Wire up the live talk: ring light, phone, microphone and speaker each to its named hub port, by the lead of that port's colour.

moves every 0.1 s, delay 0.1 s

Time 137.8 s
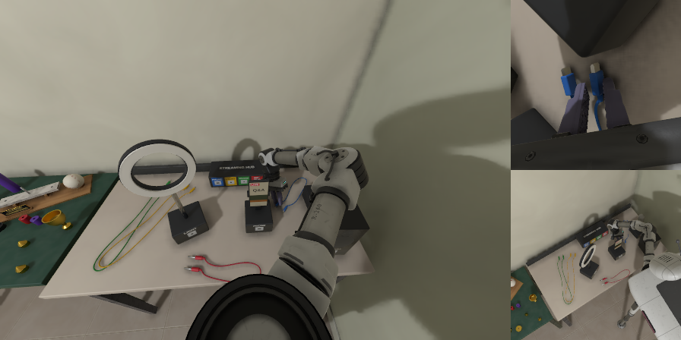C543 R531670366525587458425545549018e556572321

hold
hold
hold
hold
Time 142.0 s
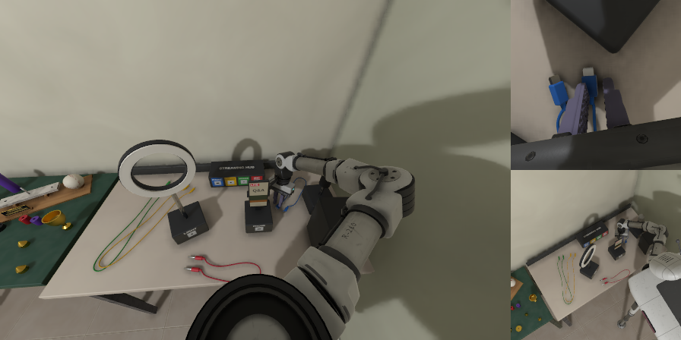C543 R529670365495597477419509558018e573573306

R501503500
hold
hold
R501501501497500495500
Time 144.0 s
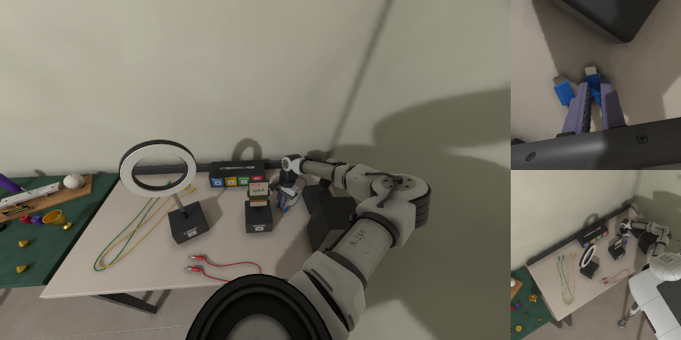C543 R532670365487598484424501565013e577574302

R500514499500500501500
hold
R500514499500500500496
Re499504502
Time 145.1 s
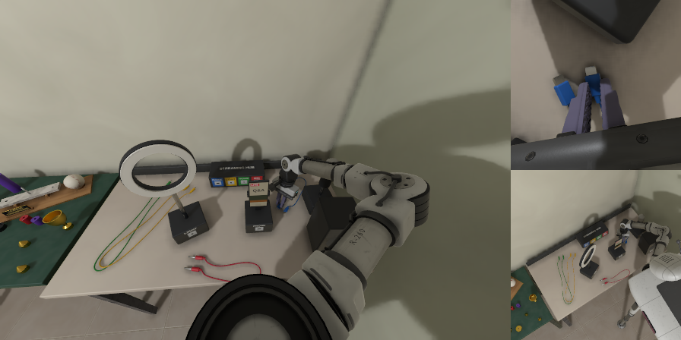C543 R532670365488598484424501565012e577573302

R500510499497503498510
R500506499494506495506
R499504500491504492500
R497500501489501489500
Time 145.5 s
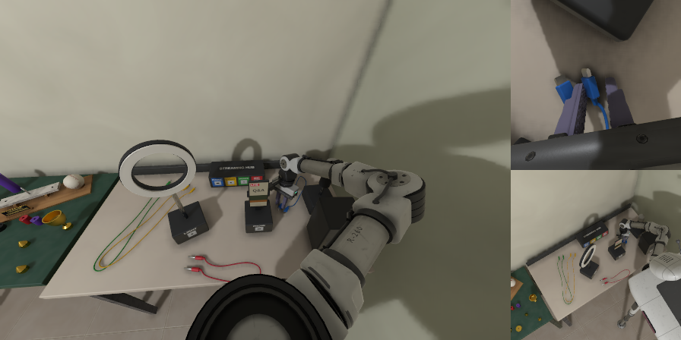C543 R532670364491598480427507568023e575572304

R497498501488500488500
R499499502489500488500e472499526
R500499501491500490497
R500498500493500492491
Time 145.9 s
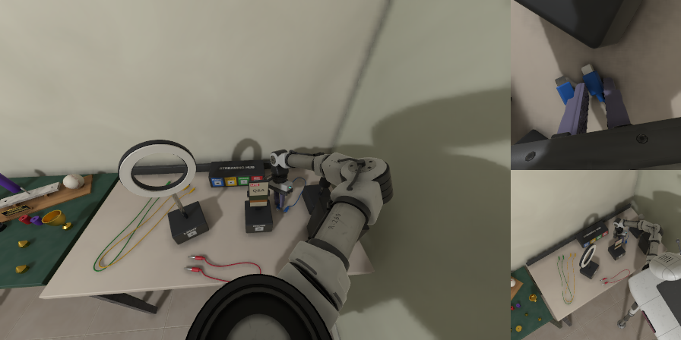C543 R531670365506593464431530566019e564572315

R500498500496500496500
R500499500499500499509
R500500500
hold
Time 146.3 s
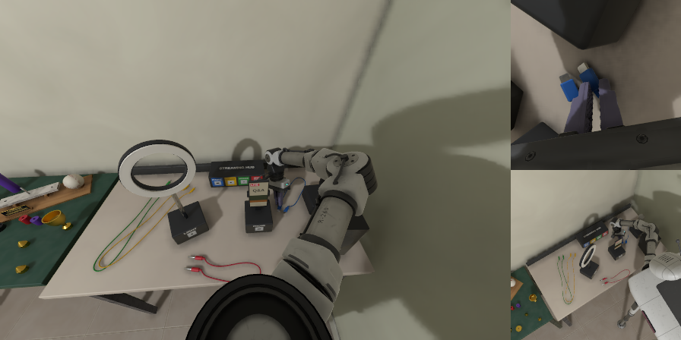C543 R531670365513590458433539564010e560573318

hold
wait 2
R500499500
R500497500
R500495500
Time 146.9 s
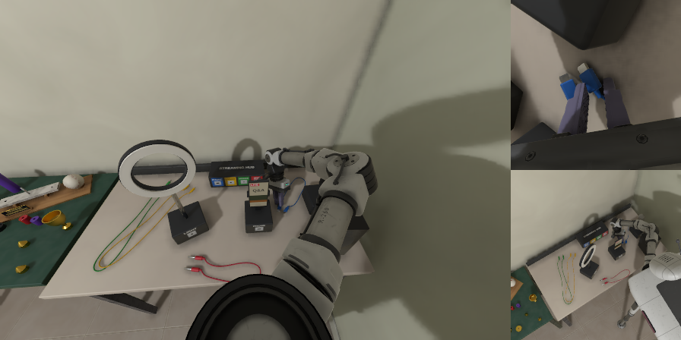C543 R531670365513590458433539564019e560573318

R500494500500499500507
R500494500503494504500
R501495500507489508500
R502497499508487510500e518491483
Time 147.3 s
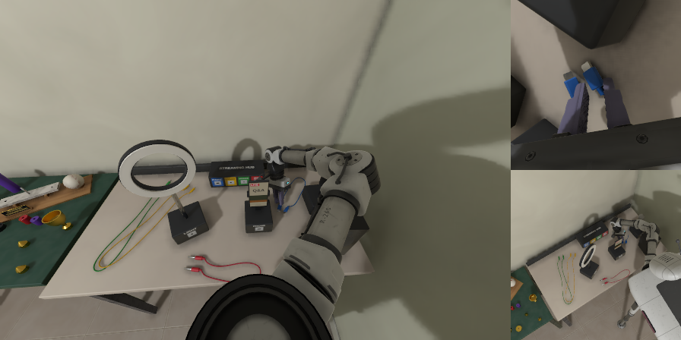C543 R531667365512592462428534561019e564570315

R502498499508487511500
R502499500507487512500
R502499500507487512500
R501499500506487512500
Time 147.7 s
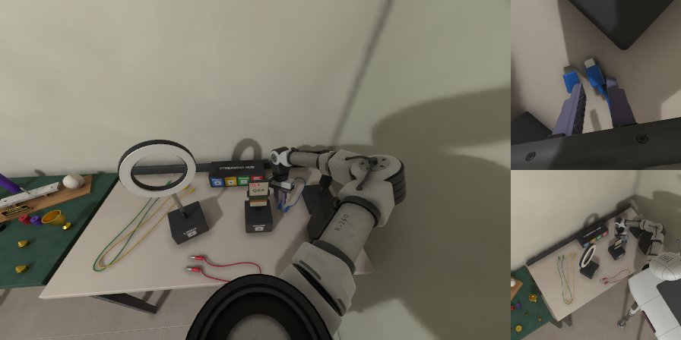C543 R532666365504596473415517550026e570569309

R501499500505488511500
R501500500503493507500e508503491
hold
hold
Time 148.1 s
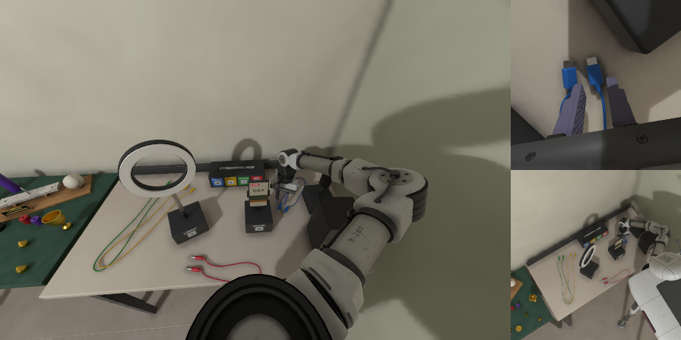C543 R532665365493598480407501536026e575570303

R500500500500500500500
R500500500500500500504
R499502499
R499505498
R499506498
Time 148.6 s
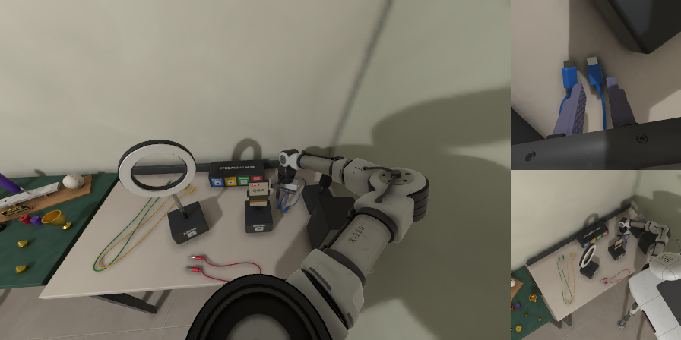C543 R532666364493598480407501536030e576571303

R499506498
R499506498
R499506498
R500506499
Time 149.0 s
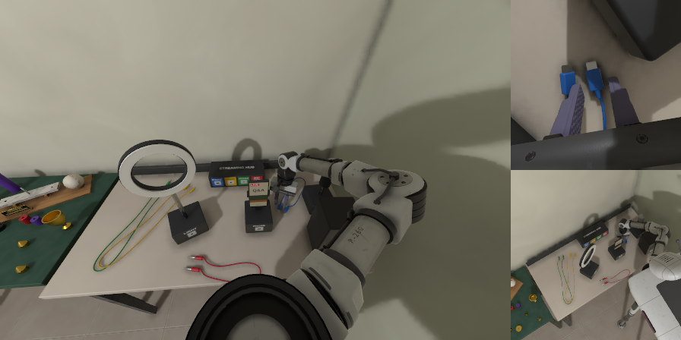C543 R532668363493598480407501536030e576572303

R500506500
R500504500501500501500
hold
R500500500500500500500
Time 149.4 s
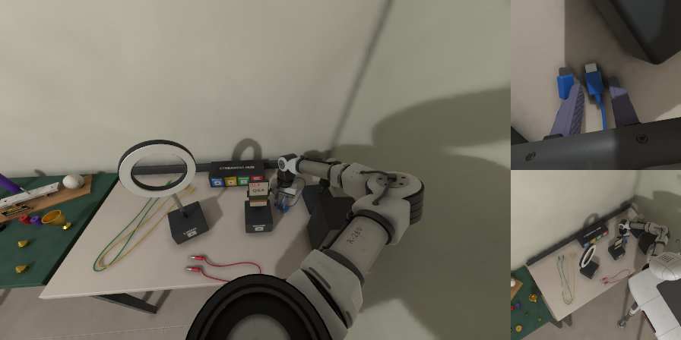C543 R532671363492598481407500536030e576574302

R500500500500500500497
hold
R500500500500500500500
hold
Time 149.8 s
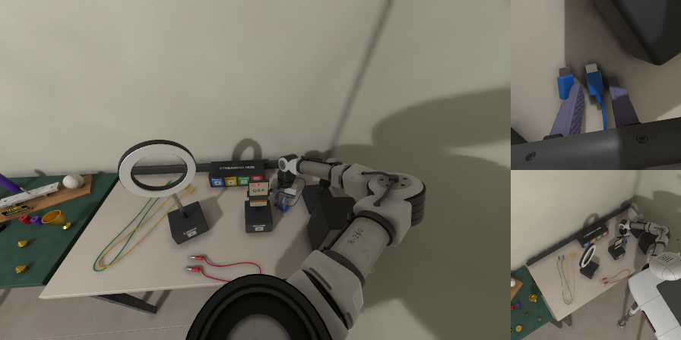C543 R532671363492598481407500536027e576574303

R500501500500500500497
hold
R500500500500500500497
hold
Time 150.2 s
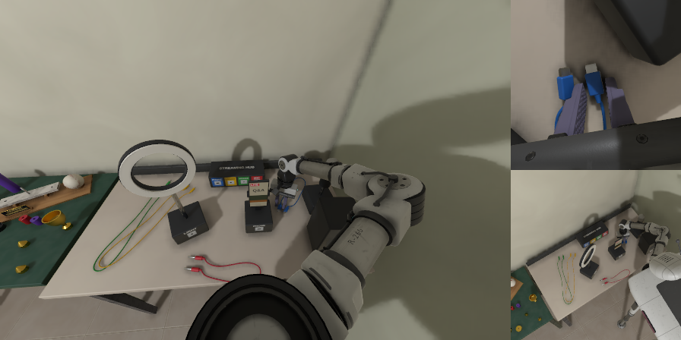C543 R532671363492598481407500536024e576574303

R500500500500500500497
hold
R500500500500500500497
hold
hold
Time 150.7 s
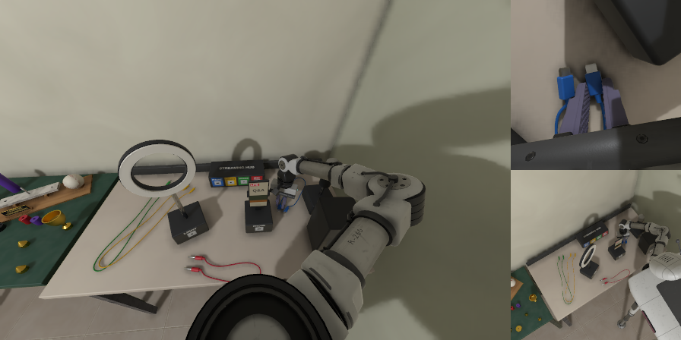C543 R532671363492598481407500536017e576574303

hold
R500501500
R500503500500500500496
R500505500500500500509
R500507500e497500504
R500508500e498502503
R500509500e500502500
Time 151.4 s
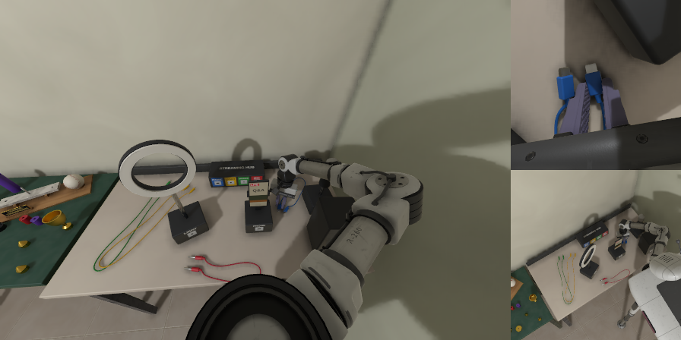C543 R532671364492598480407500536016e576574304

Re501503499
hold
hold
hold
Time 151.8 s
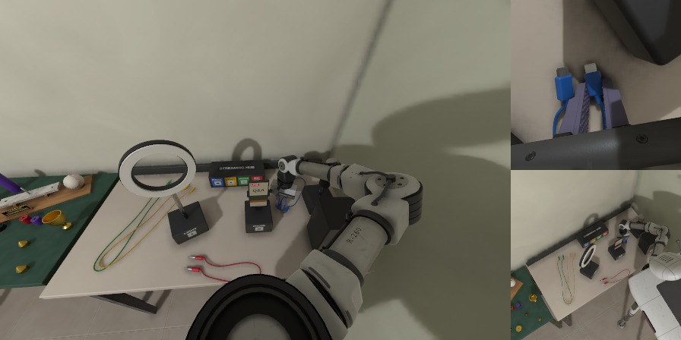C543 R532672364492598481407499536017e576574303

hold
R501492504499508500490
R501479508499517499500
R497471514500525499500e499482498
R490471517501530499500e496483502
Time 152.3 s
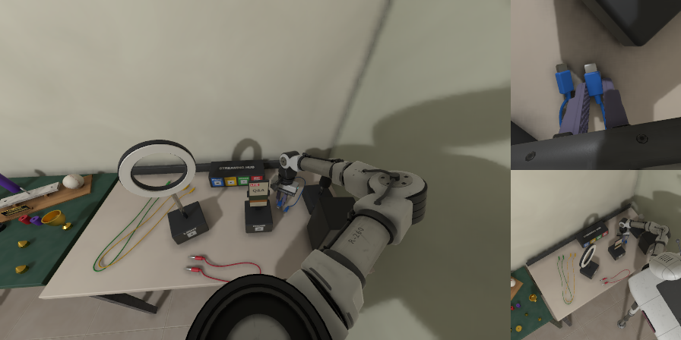C543 R532666366490598482414500551017e576572302

R481476519500533500500e493487506
R473483518500533500500e490488509
R466488517500533499500e487489512
R460489515501533499500e484487514
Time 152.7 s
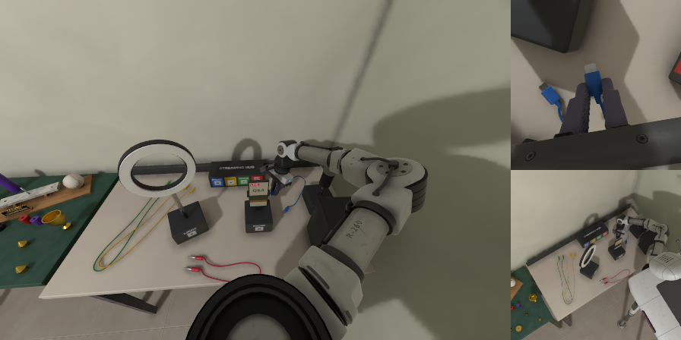C543 R523657373483598489448501585016e573566305

R456490513501533500500e482486515
R455491511500533500500e480484515
R454491510500533500500e477482515
R455491508500533500500e475482515
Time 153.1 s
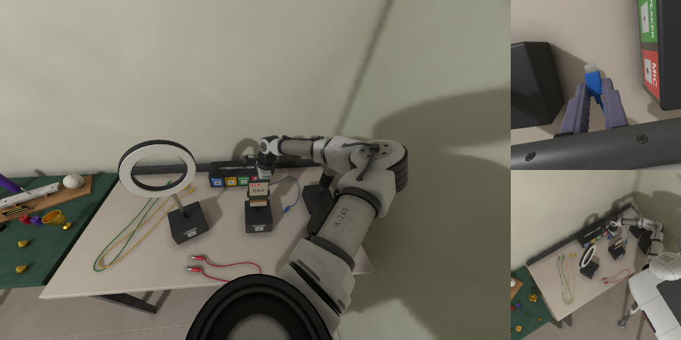C543 R504653379481598498494501600016e565560311

R456492506500533500500e479492514
R457493504501534500500e483500513
R459494502501534500500e482498512
R462496500501533501500e481498512
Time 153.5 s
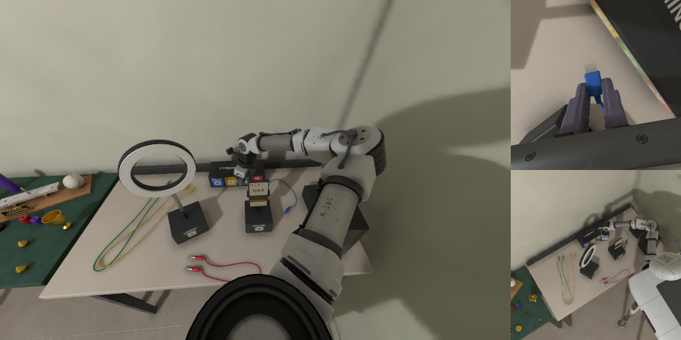C543 R482649381483598509548500588016e554555319

R466498499501533501500e481498511
R470501497501533501500e482501511
R474504497502533501500e483504511
R477507497502534501500e478501512
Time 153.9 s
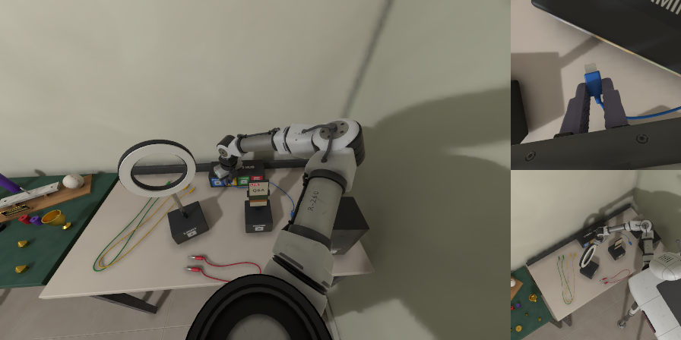C543 R470649380487598517580500560016e548555322

R479510500502533500500e474499512
R482513502502531500500e471501513
R487514504502525500500e476503510
R492511505502517500500
